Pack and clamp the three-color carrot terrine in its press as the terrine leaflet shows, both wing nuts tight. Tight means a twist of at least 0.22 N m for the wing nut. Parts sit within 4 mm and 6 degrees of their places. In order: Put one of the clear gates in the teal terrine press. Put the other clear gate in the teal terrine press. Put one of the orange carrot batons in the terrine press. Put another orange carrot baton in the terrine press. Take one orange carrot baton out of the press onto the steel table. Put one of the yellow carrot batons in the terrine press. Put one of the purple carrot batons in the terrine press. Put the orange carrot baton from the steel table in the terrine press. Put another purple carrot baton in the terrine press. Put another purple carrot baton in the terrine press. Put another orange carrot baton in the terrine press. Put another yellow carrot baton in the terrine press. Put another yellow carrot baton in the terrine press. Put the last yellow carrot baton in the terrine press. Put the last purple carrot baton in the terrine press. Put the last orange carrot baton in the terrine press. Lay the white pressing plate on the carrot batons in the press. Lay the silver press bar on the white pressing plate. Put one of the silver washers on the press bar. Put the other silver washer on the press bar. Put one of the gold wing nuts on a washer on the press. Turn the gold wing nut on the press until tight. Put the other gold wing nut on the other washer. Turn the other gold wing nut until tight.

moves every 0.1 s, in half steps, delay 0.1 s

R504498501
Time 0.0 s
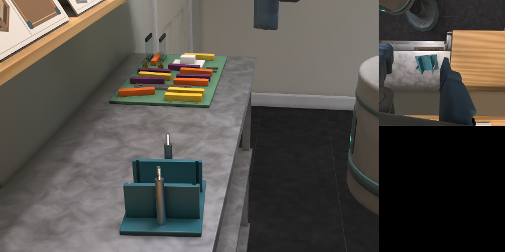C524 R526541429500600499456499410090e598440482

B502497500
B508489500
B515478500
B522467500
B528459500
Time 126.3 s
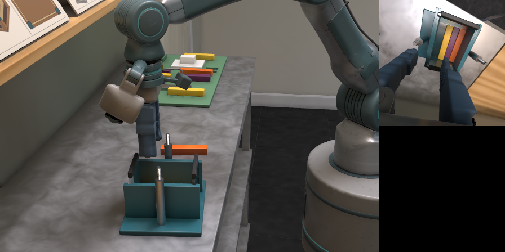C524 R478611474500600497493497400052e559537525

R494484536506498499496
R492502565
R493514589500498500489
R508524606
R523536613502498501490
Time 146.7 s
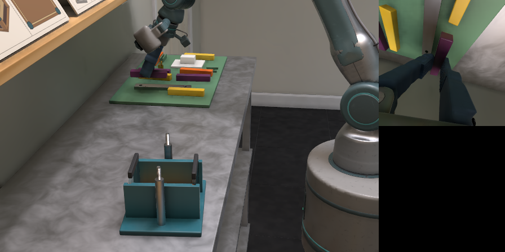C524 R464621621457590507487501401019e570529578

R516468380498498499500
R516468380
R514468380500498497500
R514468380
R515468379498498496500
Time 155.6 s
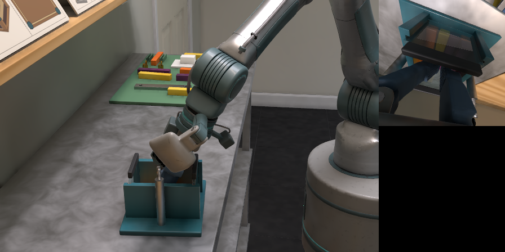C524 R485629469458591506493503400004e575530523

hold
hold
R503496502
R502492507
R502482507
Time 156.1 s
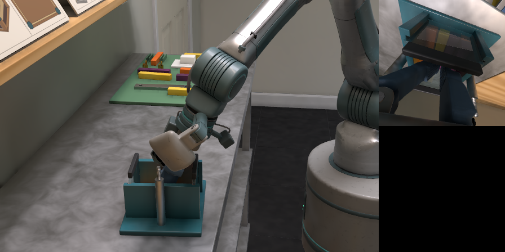C524 R485628469458591505493502400004e575530524

R505470504499500494500
R506458499497500485500
R507452495496500476500
R506446492494500469500
R509444492495500468500
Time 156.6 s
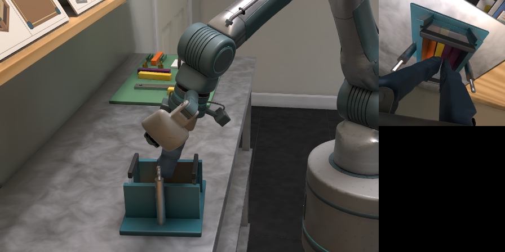C524 R486619469470595503493501400004e575530526

R510452497496500476500
R509460507497500485500
R512460530501502493500
R516454554504502498500
R519454582
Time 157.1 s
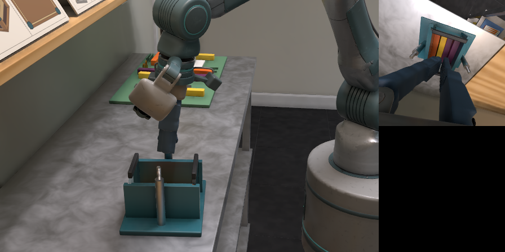C524 R488607472486599501493500400004e572530527

R520460603504500498504
R519474617504502498500
R517488623503502500506
R517498626503502500500
R515502625503502500503
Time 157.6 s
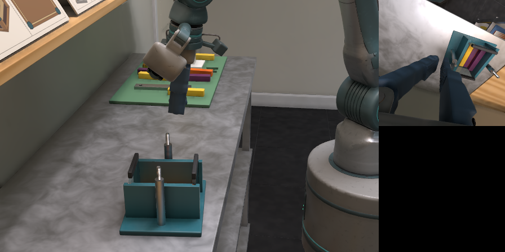C524 R492600501486599503492502400009e583523541

R514508624
R514512624501502498503
R513514625
R513516625502502501503
R513516625502502501500
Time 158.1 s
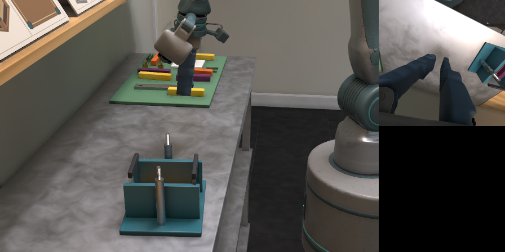C524 R495604535487599503490502400018e593519552

R512518622
R509520623
R511520624501502498505
R511520624
R511520624
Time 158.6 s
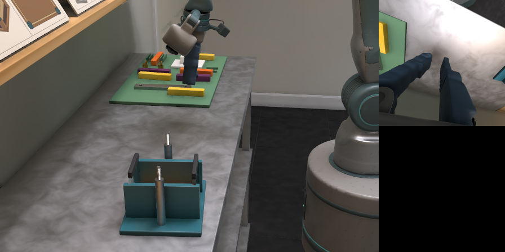C524 R497609568487599502489501401023e597519558

R511522624502502501500
R511522624
R509522623501502498500
R508522624501502498503
R508522624502502501503
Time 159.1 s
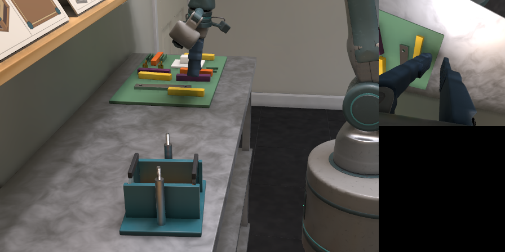C524 R500615602487599502488500401023e592520564

R509520623502502501503
R509520623
R508522621
R508522612501502498500
R508518599
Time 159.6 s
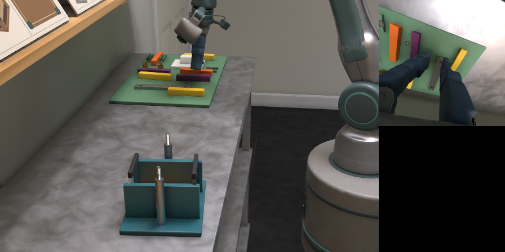C524 R502621635487599501487499401026e582524578

R505512573
R504506547
R502502520
hold
hold
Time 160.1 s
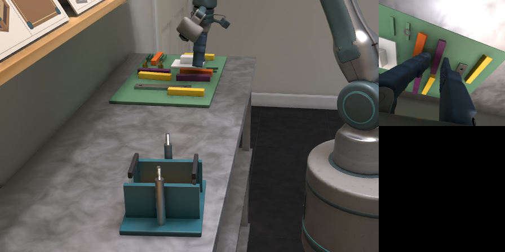C524 R503624649487599501486499401026e578528587

hold
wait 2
R500498497
R499498494
hold
hold
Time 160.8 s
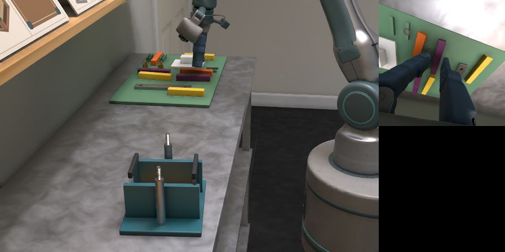C524 R503624649487599502486500401026e577528587

hold
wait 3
R493510499
R486526502
R483538502
R483540502502502501500
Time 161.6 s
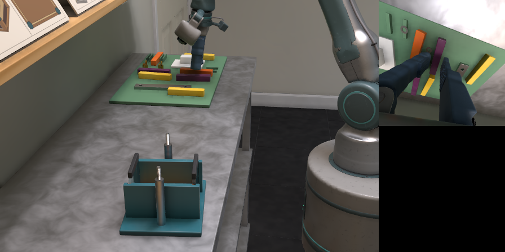C524 R501627649487599502486500401026e576529588

R489536501
R494526501
R500512500
R501502498
hold
